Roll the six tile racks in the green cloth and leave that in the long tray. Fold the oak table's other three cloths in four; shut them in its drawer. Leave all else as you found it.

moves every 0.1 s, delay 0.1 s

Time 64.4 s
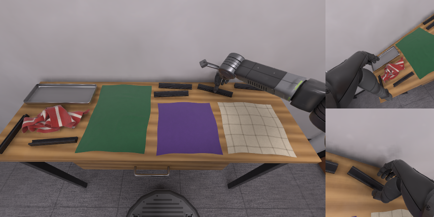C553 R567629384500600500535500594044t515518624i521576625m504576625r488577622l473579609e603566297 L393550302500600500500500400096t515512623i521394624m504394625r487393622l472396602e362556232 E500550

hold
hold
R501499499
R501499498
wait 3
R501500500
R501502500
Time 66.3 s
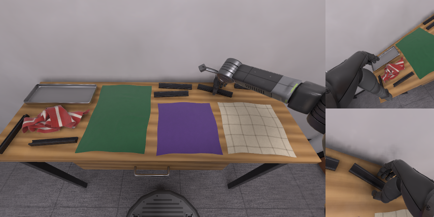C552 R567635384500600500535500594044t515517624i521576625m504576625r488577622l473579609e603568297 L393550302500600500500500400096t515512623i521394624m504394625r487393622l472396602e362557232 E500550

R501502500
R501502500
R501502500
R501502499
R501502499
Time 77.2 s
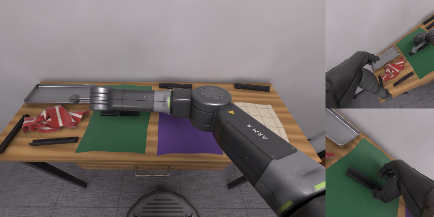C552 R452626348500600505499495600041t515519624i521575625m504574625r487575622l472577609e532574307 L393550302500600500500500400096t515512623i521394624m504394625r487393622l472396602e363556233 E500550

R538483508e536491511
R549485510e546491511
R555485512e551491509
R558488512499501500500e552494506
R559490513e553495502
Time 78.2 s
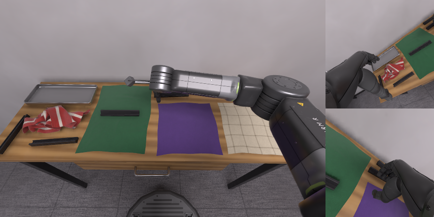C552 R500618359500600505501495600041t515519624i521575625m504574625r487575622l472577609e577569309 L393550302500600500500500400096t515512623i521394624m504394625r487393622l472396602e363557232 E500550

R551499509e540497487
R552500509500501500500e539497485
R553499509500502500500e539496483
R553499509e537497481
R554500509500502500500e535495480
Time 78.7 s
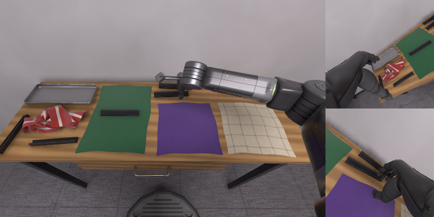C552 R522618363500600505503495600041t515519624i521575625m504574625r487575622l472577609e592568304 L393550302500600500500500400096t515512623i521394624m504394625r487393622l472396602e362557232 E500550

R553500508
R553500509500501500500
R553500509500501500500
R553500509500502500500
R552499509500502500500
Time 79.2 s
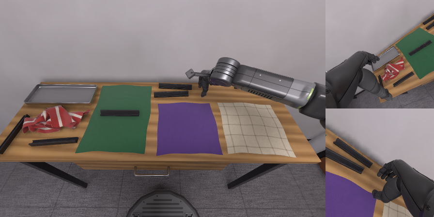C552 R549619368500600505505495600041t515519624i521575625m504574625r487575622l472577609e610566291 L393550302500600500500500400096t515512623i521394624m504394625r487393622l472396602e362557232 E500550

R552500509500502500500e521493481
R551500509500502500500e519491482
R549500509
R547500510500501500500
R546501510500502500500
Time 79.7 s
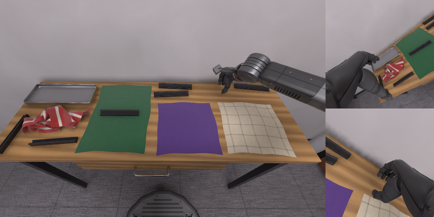C552 R573618372500600505507495600041t515519624i521575625m504574625r487575622l472577609e619563283 L393550302500600500500500400096t515512623i521394624m504394625r487393622l472396602e362557232 E500550

R545501510
R543500510
R539500510500501500500
R537500510
R535501511500502500500
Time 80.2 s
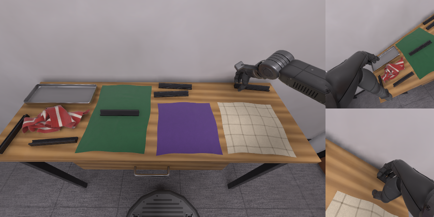C552 R592619377500600504510496599041t515519624i521575625m504574625r487575622l472577609e622563279 L393550302500600500500500400096t515512623i521394624m504394625r487393622l472396602e362557232 E500550

R534503511
R532506512e498498502
R530509512501501500500
R528510513
R527513512500502500500
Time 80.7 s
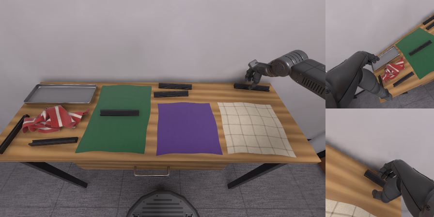C552 R608622383500600505512495599041t515519624i521575625m504574625r487575622l472577609e620563281 L393550302500600500500500400096t515512623i521394624m504394625r487393622l472396602e362557232 E500550

R526514512
R524515512
R520512511501501499500
R514509508
R507505504
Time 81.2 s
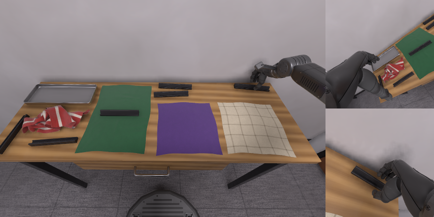C552 R618629389500600505513495599041t515519624i521575625m504574625r487575622l472577609e616567285 L393550302500600500500500400096t515512623i521394624m504394625r487393622l472396602e362557232 E500550

R503501501
hold
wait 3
R500499501
hold
hold
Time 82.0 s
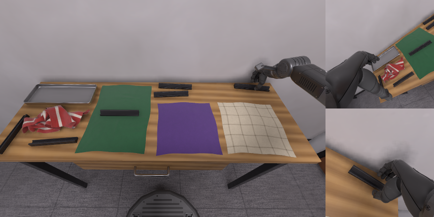C552 R619629389501600505514495599041t515519624i521575625m504574625r487575622l472577609e615567286 L393550302500600500500500400096t515512623i521394624m504394625r487393622l472396602e362557232 E500550

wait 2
R500500500
R500501501
R500503502499499500500
R500504503
R500505503
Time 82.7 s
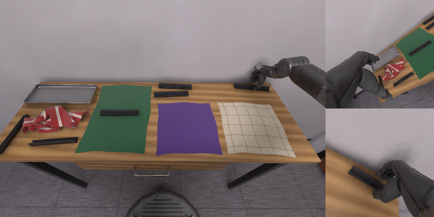C552 R618630390501600504513496599041t515519624i521575625m504574625r487575622l472577609e614568287 L393550302500600500500500400096t515512623i521394624m504394625r487393622l472396602e362557232 E500550

R500506502
R500506501
R501506500
R501505500
R501505500
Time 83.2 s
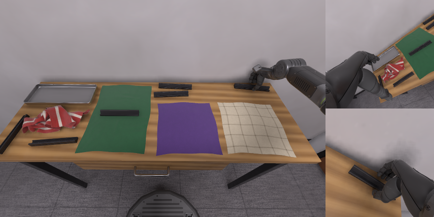C552 R619633391501600504513496599041t515519624i521575625m504574625r487575622l472577609e612570289 L393550302500600500500500400096t515512623i521394624m504394625r487393622l472396602e362557232 E500550

R500504500
R500504500
R500503500
R500503500
R500502500
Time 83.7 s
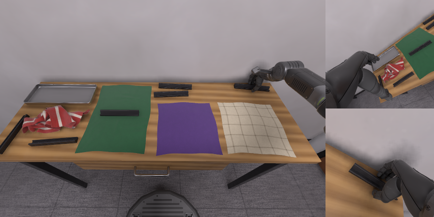C552 R619636391501600504513496599041t515519624i521575625m504574625r487575622l472577609e611571289 L393550302500600500500500400096t515512623i521394624m504394625r487393622l472396602e362557232 E500550

hold
R500501499
hold
R500499500
R501499500t501500500
Rt501500501
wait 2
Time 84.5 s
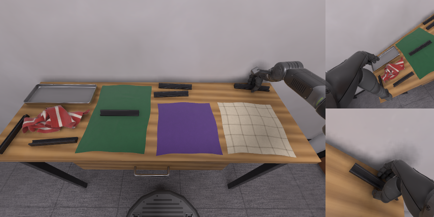C552 R619636391501600504513496599040t515519625i521575625m504574625r487575622l472577609e611571289 L393550302500600500500500400096t515512623i521394624m504394625r487393622l472396602e362557232 E500550

hold
Rt500502500r500498500l500498500
R500500499t500506499i500496500m500496500r500495500l500495500
Rr500495500l500495500
Rt500505499i500496500m500496500r500495500l500495500
Rt500503500i500496500m500496500r500495500l501495500
Rm500496500r500495500l501495500
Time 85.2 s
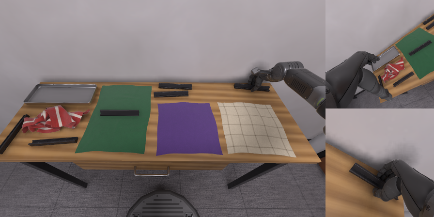C552 R619636391501600504513496599030t515525624i521570625m504570625r487569622l472571609e611571289 L393550302500600500500500400096t515512623i521394624m504394625r487393622l472396602e362557232 E500550

Rt500502500i500496500m500496500r500495500l500495500
Rt500503500i500496500m500496500r500495500l500495500
Rt500503500i500496500m500496500r500494500l500495500
Rt500499500i500496500m500496500r500499500l500495500
Ri500496500m500496500l500495500
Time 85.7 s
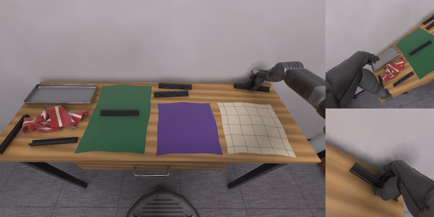C552 R619636391501600504513496599022t515527624i521564625m504564625r487562622l472563609e611571289 L393550302500600500500500400096t515512623i521394624m504394625r487393622l472396602e362557232 E500550

Ri500501500m500495500l500495500
Rt500506499i500499500m500500499r500498499l501500500
Rt501513497i500496498m500500499l500502500
Rt501519495i500492497m500498498r500498499
Rm500496499r500498499
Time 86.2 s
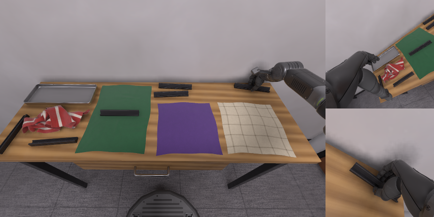C552 R619636391501600504513496599020t516528624i521563625m504563625r487561621l473560609e611571289 L393550302500600500500500400096t515512623i521394624m504394625r487393622l472396602e362557232 E500550

Ri499491498m500495498
Rt500515496
hold
Ri500491497
hold
hold
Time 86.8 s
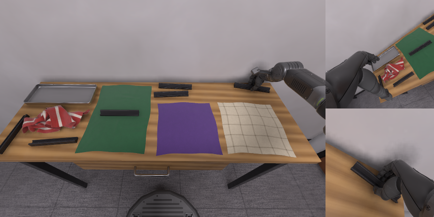C552 R618636391501600504513496599019t516529624i521563625m504562625r487561621l472560609e611571289 L393550302500600500500500400096t515512623i521394624m504394625r487393622l472396602e362557232 E500550

R500495499
R500490498
R499483496
R498480494
R494478491
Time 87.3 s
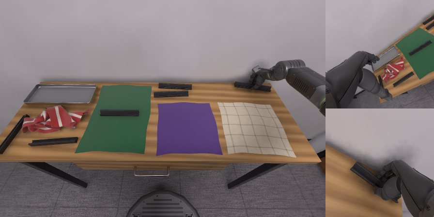C552 R618632390501600504513496599019t516529624i521563625m504562625r487561621l472560609e614568287 L393550302500600500500500400096t515512623i521394624m504394625r487393622l472396602e362557232 E500550

R489480489500499501500
R478481485
R468482482501498500500
R457483480501497500500
R452484478501497500500
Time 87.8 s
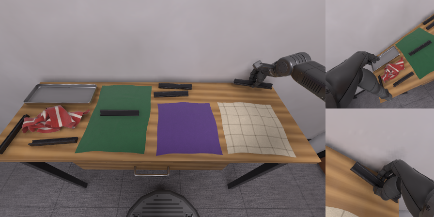C552 R609623384501600505511495599019t516529624i521563625m504562625r487561621l472560609e621564280 L393550302500600500500500400096t515512623i521394624m504394625r487393622l472396602e362557232 E500550

R447486478501497500500e507493492
R447489479501497500500e504495495
R449493481501497500500e500498500
R453497482500497501500e497501504
R454499483500497501500t499515496
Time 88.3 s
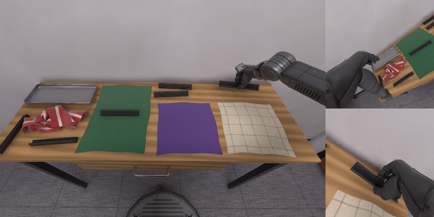C552 R584618374501600508506492600019t516529624i521563625m504562625r487561621l472560609e622563278 L393550302500600500500500400096t515512623i521394624m504394625r487393622l472396602e362557233 E500550

R453500484501497500500
R452500484502498500500
R451500484502498500500
R451500484502498500500
R450500484502497500500e484505518
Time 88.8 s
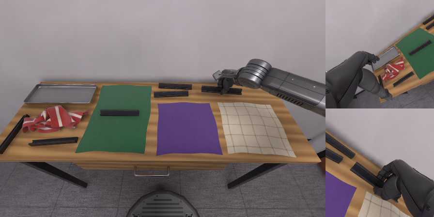C552 R561618366500599510502490599019t515528624i521563625m504562625r487561621l472560609e618566283 L393550302500600500500500400096t515512623i521394624m504394625r487393622l472396602e362557232 E500550

R449500484
R448500485502497500500
R449500485502498500500
R449501485502498500500
R448500485502498500500e469508523
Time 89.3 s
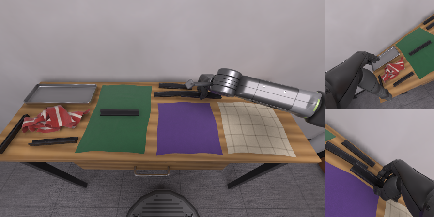C552 R537618359500599513499487599019t515528624i521563625m504562625r487561621l472560609e607570293 L393550302500600500500500400096t515512623i521394624m504394625r487393622l472396602e362556232 E500550

R449500485503497500500e467507522
R449500485503497500500e463507522
R450500486503498500500e461509520
R450501486502498500500e458509519
R451501487502498500500e457508517
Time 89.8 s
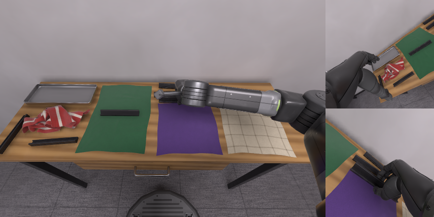C552 R512619352500598518495482598019t515528624i521563625m504562625r487561621l472560609e590574303 L393550302500600500500500400096t515512623i521394624m504394625r487393622l472396602e362557232 E500550

R453501488502498500500e457508515
R454500488503499500500e456507513
R456501489503499500500e456506510
R456501489502499500500e457505507
R458501490502498500500e458504505
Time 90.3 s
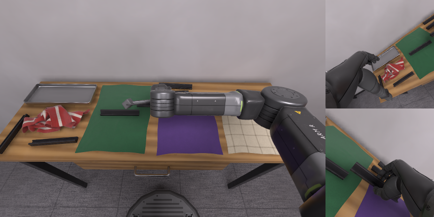C552 R491619347500598521493479597019t515528624i521563625m504562625r487561621l472560609e573577308 L393550302500600500500500400096t515512623i521394624m504394625r487393622l472396602e362556232 E500550

R460501491
R463501492502499500500
R465500493
R467501494501499500500
R469502495501499500500e468500498
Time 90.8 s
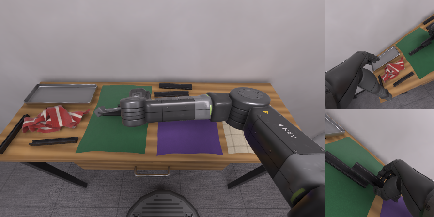C552 R472620343500597524491476597019t515528624i521563625m504562625r487561621l472560609e555579309 L393550302500600500500500400096t515512623i521394624m504394625r487393622l472396602e363556232 E500550

R472503495e470499497
R474504496
R476507497501500501500
R478510497
R480512497
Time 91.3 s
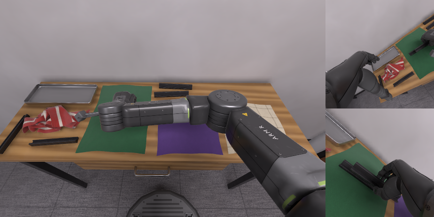C552 R457623341500597525490475596019t515528624i521563625m504562625r487561621l472560609e539581307 L393550302500600500500500400096t515512623i521394624m504394625r487393622l472396602e363556233 E500550

R481513498
R485511499e483512490
R490508499e488513491
R496504499e493509494
hold
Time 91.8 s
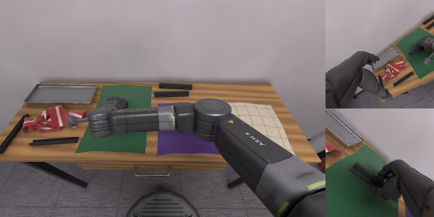C552 R450628340499597525490475596019t515528624i521563625m504562625r487561621l472560609e533585303 L393550302500600500500500400096t515512623i521394624m504394625r487393622l472396602e363556233 E500550

R501499500
hold
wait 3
R502499500
hold
hold
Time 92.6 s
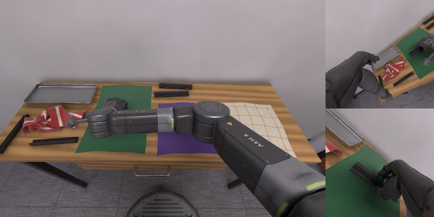C552 R450629340499597526490475596019t515528624i521563625m504562625r487561621l472560609e533585303 L393550302500600500500500400096t515512623i521394624m504394625r487393622l472396602e363556233 E500550

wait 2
R501501500
R501503500
R501505500
R500505500500500499500
R500505501
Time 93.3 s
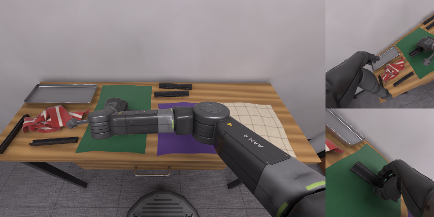C552 R450630341499597525490475596019t515528624i521563625m504562625r487561621l472560609e533586303 L393550302500600500500500400096t515512623i521394624m504394625r487393622l472396602e363556233 E500550

R501505501
R502505501
R501504500
R501504500
R501503500
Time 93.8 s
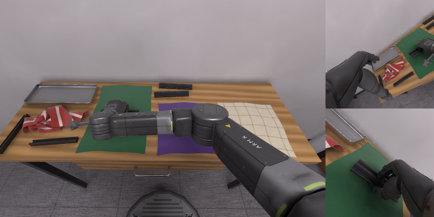C552 R449633341500597525490475596019t515528624i521563625m504562625r487561621l472560609e532587302 L393550302500600500500500400096t515512623i521394624m504394625r487393622l472396602e363556233 E500550

R501502500
R501501500
hold
R501500500
hold
hold
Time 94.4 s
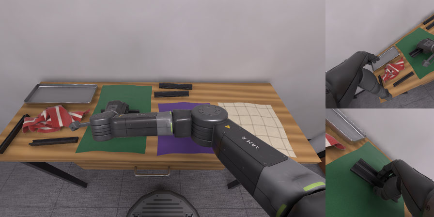C552 R449634341500597525490475596019t515528624i521563625m504562625r487561621l472560609e532588302 L393550302500600500500500400096t515512623i521394624m504394625r487393622l472396602e363556233 E500550

hold
Rt499508498i500496499m500498500r500499500
Rt500501500i500499500m500499500r500499500
Rt500499500i500501500m500501500r500501500l500501500
Rt500499500i500502500m500502500r500502500l500502500
Rt500499500i500503500m500503500r500503500l500503500
Rt500498500i500503500m500503500r500503500l500504500
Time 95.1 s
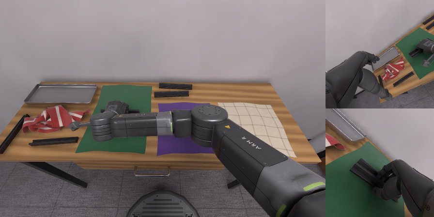C552 R449634341500597525490475596024t515526624i521565625m504564625r487563621l472562609e532588302 L393550302500600500500500400096t515512623i521394624m504394625r487393622l472396602e363556233 E500550

Rt500497500r500503500
Rt500498500m500503500r500504500l500504500
Ri500501500r500504500l500507500
Ri500501500m500502500
Ri500501500
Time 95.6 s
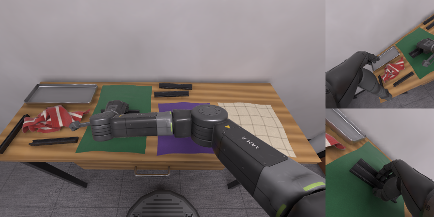C552 R449634341500597526490475596029t515524624i521568625m504568625r487568621l472570609e532588302 L393550302500600500500500400096t515512623i521394624m504394625r487393622l472396602e363556233 E500550

Ri500501500r500501500
hold
Rt500501500
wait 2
R501495500500501501500t500499500i500502500m500502500r501502500l500502500
R501490499t500498500
R502484499500501502500r500501500
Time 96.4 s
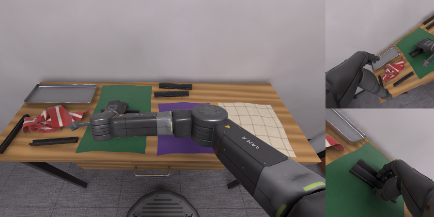C552 R449633341500597526491475596032t515524624i521570625m504570625r488571621l472573609e532587302 L393550302500600500500500400096t515512623i521394624m504394625r487393622l472396602e363556233 E500550

R503481500499501502500t500499500
R508480504498501502500
R514481508497501501500
R528483516496501500500e523489511
R540484524494501500500e534486514
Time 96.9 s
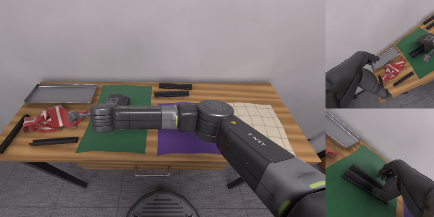C552 R454625344498598522493478597033t515523624i521571625m504571625r487571621l472573609e538584305 L393550302500600500500500400096t515512623i521394624m504394625r487393622l472396602e363556233 E500550

R548486530494501499500e541483514
R549490530494501499500e540486511
R544494527495501499500e536490506
R538497523496501500500e530495503
R534499520497500500500e526496501
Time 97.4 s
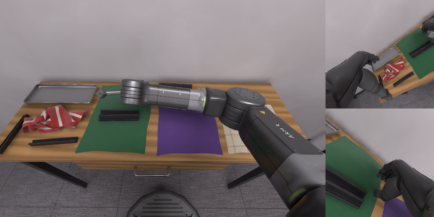C552 R475621356499599513494487599033t515523624i521571625m504571625r487571621l472573609e556579309 L393550302500600500500500400096t515512623i521394624m504394625r487393622l472396602e362556232 E500550

R533500519497500500500
R533500519497500500500
R532501519497501500500
R532501518
R530502517498500500500
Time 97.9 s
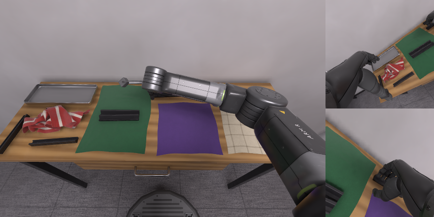C552 R490621366499600508495492600033t515523624i521571625m504571625r487571621l472573609e567578309 L393550302500600500500500400096t515512623i521394624m504394625r487393622l472396602e363556232 E500550

R529504516498500500500
R527505515e515497498
R527507515498501500500
R525507514
R524509513499500500500
